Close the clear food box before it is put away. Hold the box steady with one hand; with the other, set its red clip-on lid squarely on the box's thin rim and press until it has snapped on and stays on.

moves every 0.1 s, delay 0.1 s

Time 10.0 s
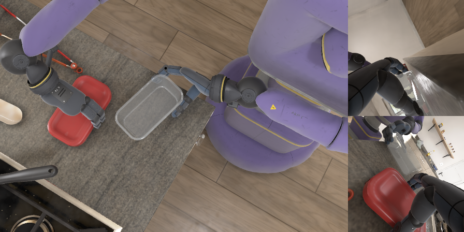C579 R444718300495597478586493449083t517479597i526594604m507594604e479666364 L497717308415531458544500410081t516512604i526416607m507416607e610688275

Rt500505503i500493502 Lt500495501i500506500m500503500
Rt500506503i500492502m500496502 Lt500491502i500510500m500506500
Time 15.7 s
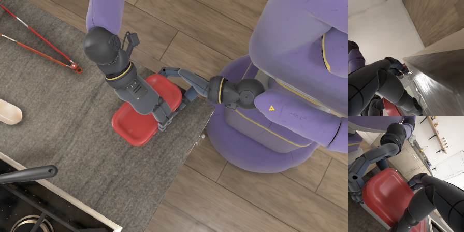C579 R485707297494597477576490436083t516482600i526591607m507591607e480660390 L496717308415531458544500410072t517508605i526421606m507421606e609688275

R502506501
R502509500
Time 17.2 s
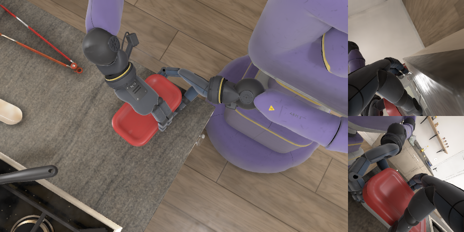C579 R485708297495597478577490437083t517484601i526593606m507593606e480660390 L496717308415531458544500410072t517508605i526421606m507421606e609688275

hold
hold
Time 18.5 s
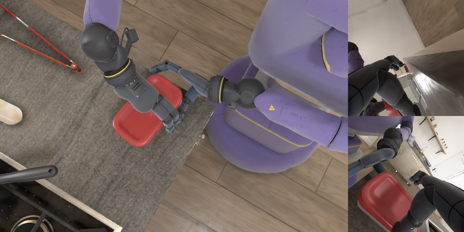C579 R486702297495597478577489437083t517469591i526613592m507613592e479658390 L496716308415531458544500410083t516529592i526390595m507390595e609688275

R496467509 L515495516
R493467515 L519494520t500500499
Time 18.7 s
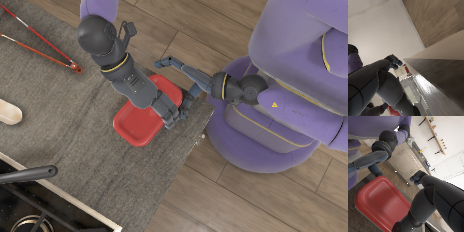C579 R485695298495597478577489437083t517469590i526613592m507613592e479655391 L499716311415531458544500410083t515531591i526387593m507387593e610689275

R491467519 L521492521
R491470521 L522491519t501500500
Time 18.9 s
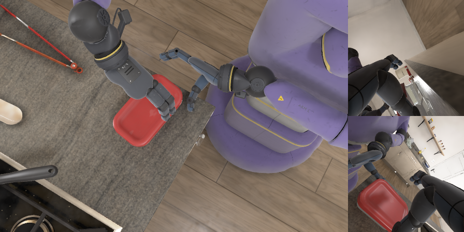C579 R483688302495597478577489437083t517469590i526613592m507613592e479650394 L503715315415531458544500410083t515531591i526387592m507387592e613691275

R492477516 L519491515t501500500
R495484511 L514493509
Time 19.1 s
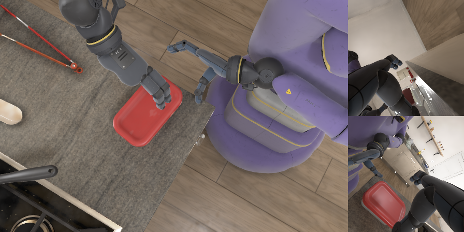C579 R481682306495597478577489437083t517469590i526613592m507613592e479644398 L507713319415531458544500410083t516531591i526387592m507387592e615693275

R498492505 L508495504
hold
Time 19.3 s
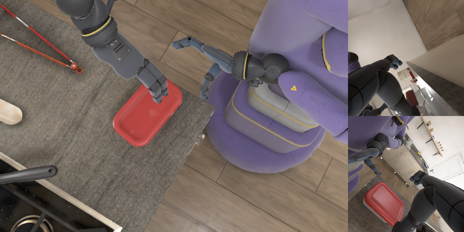C579 R480679308495597478577489437083t517469590i526613592m507613592e480641400 L510712321415531458544500410083t516531591i526387592m507387592e616693275

hold
L501499501
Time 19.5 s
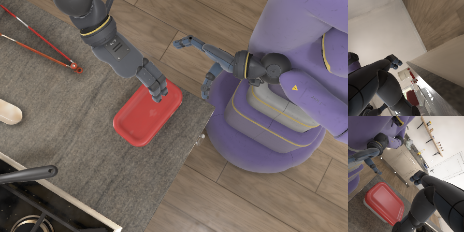C579 R480679308495597478577489437083t517469590i526613592m507613592e480641400 L510712321415531458544500410083t517531590i526387592m507387592e617694275

hold
hold
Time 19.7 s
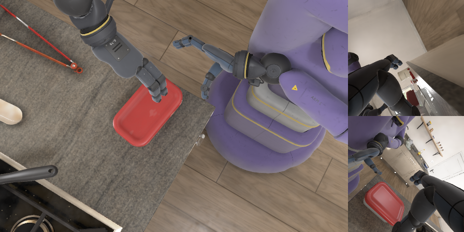C579 R480679308495597478577489437083t517469590i526613592m507613592e480641400 L510712321415531458544500410083t517531590i526387592m507387592e616694275

hold
hold
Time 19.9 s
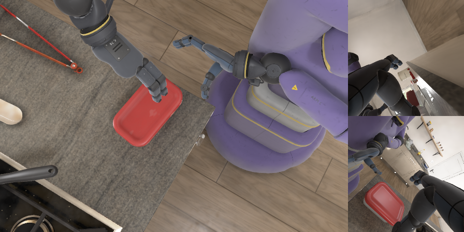C579 R480679308495597478577489437083t517469590i526613592m507613592e480641400 L510712321415531458544500410083t517531590i526387592m507387592e616694275

hold
hold
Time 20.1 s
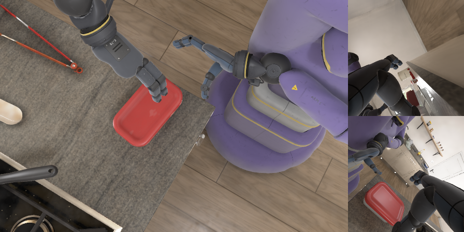C579 R480679308495597478577489437083t517469590i526613592m507613592e480641400 L510712321415531458544500410083t517531590i526387592m507387592e616694275

done
